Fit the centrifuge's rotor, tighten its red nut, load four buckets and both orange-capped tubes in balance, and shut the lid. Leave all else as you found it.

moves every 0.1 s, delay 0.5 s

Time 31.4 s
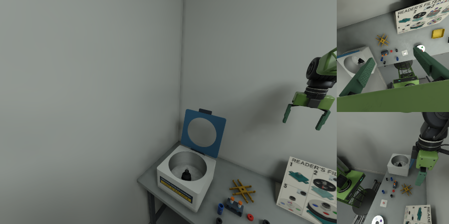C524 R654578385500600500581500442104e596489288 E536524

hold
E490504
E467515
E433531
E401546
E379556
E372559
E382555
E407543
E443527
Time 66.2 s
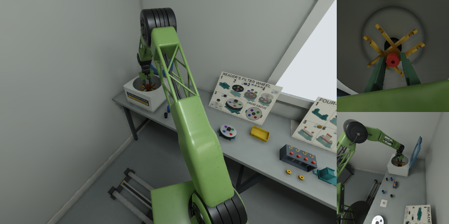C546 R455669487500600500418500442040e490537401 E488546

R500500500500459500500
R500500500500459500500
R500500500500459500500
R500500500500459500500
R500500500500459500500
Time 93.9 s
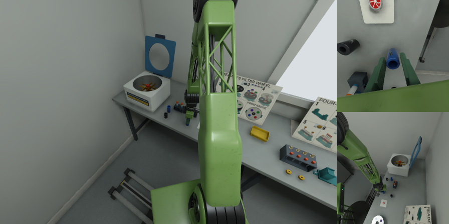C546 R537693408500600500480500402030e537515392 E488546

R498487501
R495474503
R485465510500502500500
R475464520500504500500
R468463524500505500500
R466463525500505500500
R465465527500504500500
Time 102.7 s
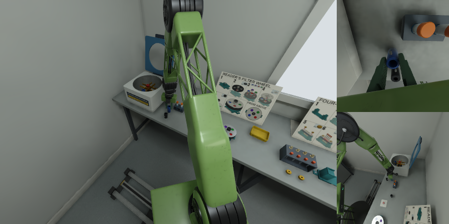C546 R501693442500600500597500475028e512524397 E488546

R500470502500496500500
R500455507500489500500
R499449514500483500500
R497447519500479500500
R495447523500477500500
R491451528500476499500
R487454532500475500500
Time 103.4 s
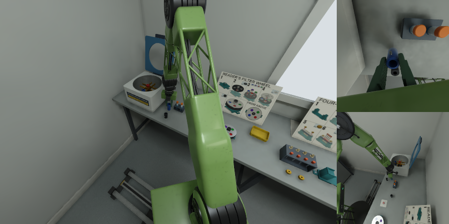C546 R501684443500600500598500480028e513519393 E488546

R480462537500474500500
R476471542500473500500
R470484545500474500500
R467493546500476500500
R465504546501478500500
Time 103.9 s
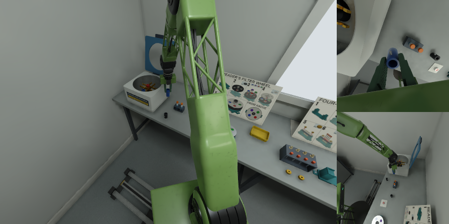C546 R498656455500600500598500521028e516507381 E488546

R464511544501480500500
R464516542501482500500
R465520540500484500500
R471519533500487501500
R479515524501491501500
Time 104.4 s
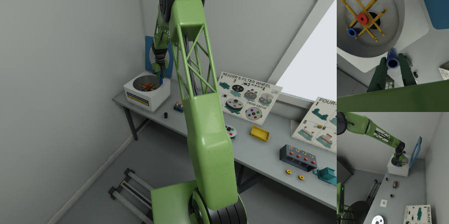C546 R483645478500600499577500564028e510513386 E488546

R490507512
R497502504501499500500
R500500500
hold
hold
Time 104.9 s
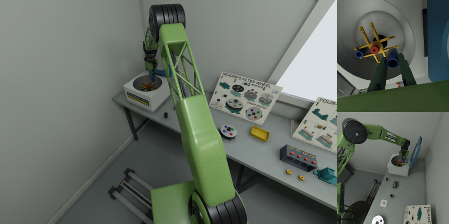C546 R465654498500600499554501584028e498534401 E488546

hold
R500509500
R500519501
R500525501
R500525500
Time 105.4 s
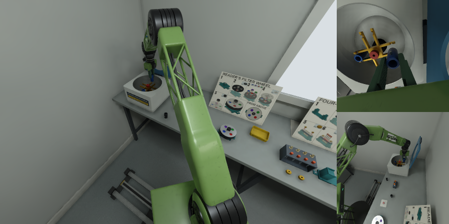C546 R464655500500600500553500585028e497537403 E488546

R500524500
R500525500
R500522500
R500516500
R500508500
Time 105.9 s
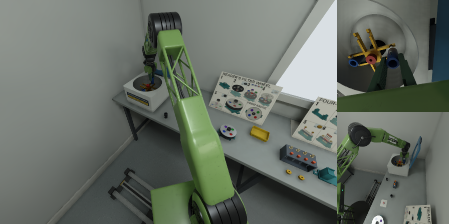C546 R464663500500600500553500585028e496541406 E488546

hold
hold
hold
hold
R500501500500500500514
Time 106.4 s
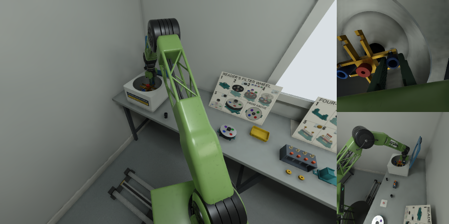C546 R464674501500600500553500585028e495547409 E488546

hold
R500500500
hold
R500497499
R501486498500501500500
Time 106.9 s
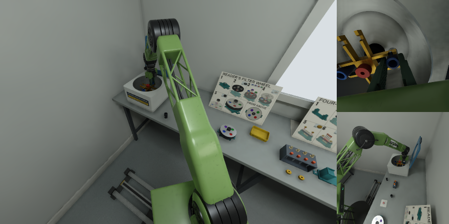C546 R464674501500600500553500585028e495547409 E488546

R503473495500503500500
R512465483500512500500
R521466468500521500503
R527470458500526500500
R528475454500528500500
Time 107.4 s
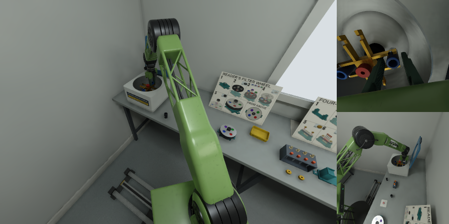C546 R464673500500600500553500585042e495547409 E488546

R529482451499528500500
R529488448499528500500
R528497447499529500500
R527505447499530500503
R524514447499530500500
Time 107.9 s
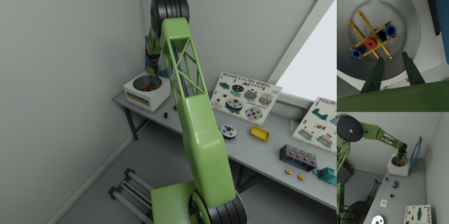C546 R473657486500600501577499564045e501529398 E488546

R520523448500529500503
R515531451500528500500
R512537455499527500500
R507543459499525500500
R503545464499523500500
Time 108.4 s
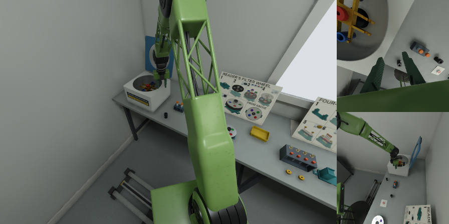C546 R488654458500600500599500514048e510509382 E488546

R501539472499519500503
R500529480500514500503
R499515490
R500505496500502500500
hold
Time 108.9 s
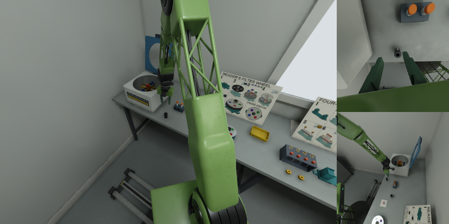C546 R495674433500600500594500465049e511508380 E488546

hold
hold
hold
R500509501500500500495
R499518501500500500494
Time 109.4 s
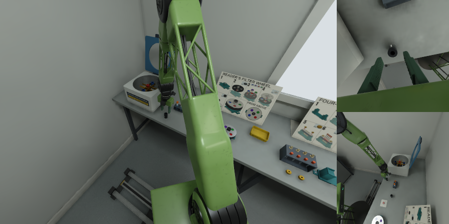C546 R495684426500600500586500449052e507513385 E488546

R499523501
R500520499
R501519499
R500517500
R500510500
hold
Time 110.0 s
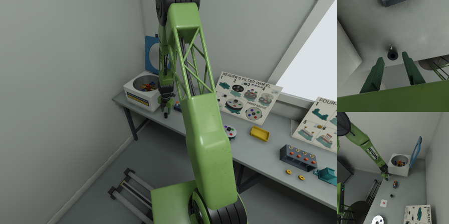C546 R495689426500600500586500449046e507516388 E488546

hold
R500500500500500500472
hold
hold
hold
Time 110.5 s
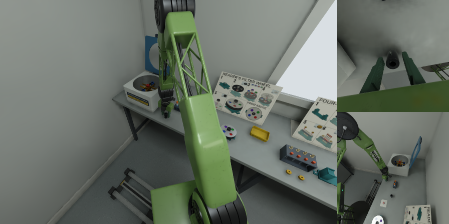C546 R495697426500600500586500449046e505523394 E488546

hold
hold
hold
hold
R499485502
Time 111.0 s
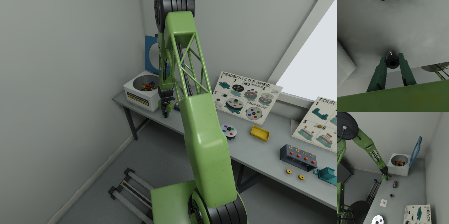C546 R495697426500600500586500449029e505523394 E488546

R498469505
R495456513
R492452523
R490449528
R488448530
R487451533500501500500
R485454534
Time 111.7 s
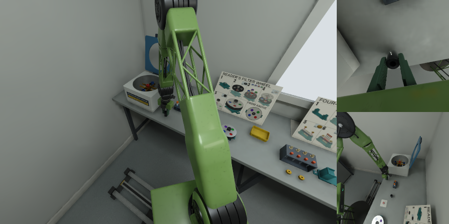C546 R494691427500600500586500449028e506518390 E488546

R483457537
R480463540500501500500
R478476543
R476491544
R475510544
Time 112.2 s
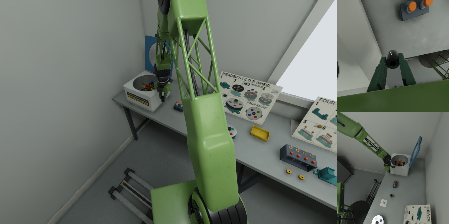C546 R489664442500600500586500449028e509506378 E488546

R476524541
R481530532501501501500
R486526522
R493515511
R498506503500500500500
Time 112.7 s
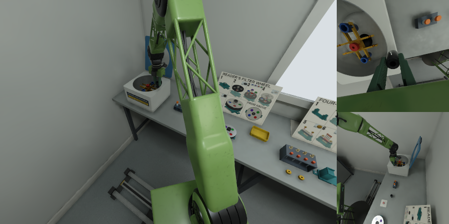C546 R478648464500600499585500448028e505509381 E488546

hold
hold
R500510500
R500518500
R500522500
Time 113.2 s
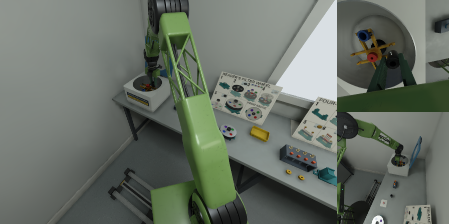C546 R469660478499600500585500447028e499524393 E488546

R500519499
R500517500
R500516500
R500514500
R500511500
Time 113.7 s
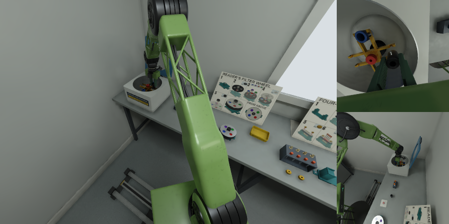C546 R469663478499600500585500447028e499526395 E488546

R500507500
hold
hold
hold
hold
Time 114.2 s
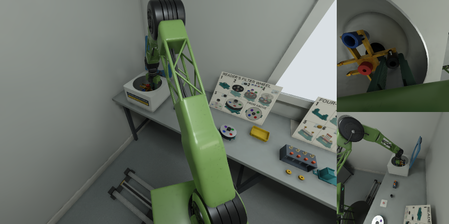C546 R469673478499600500585500447028e497531399 E488546

hold
hold
R500500499500500500514
hold
R500500500
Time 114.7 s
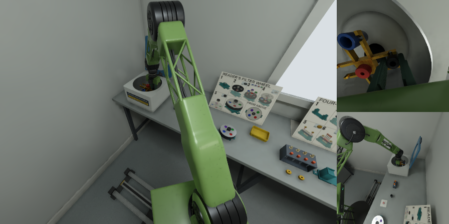C546 R469674478499600500585500447028e497532399 E488546

hold
hold
hold
hold
hold
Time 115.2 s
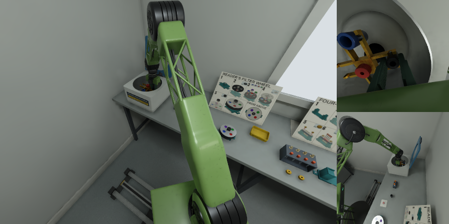C546 R469674478499600500585500447028e497531399 E488546

R500498500
R500488500
R501474499500499500500
R504460498500496500500
R508452496500493500500
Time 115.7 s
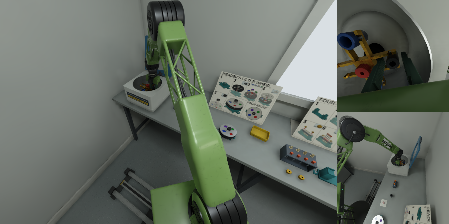C546 R469674478499600500585500447042e497532399 E488546

R514449492500490500500
R521452488500487500503
R530463483500485500500
R537475478500483500500
R542491474500483499500
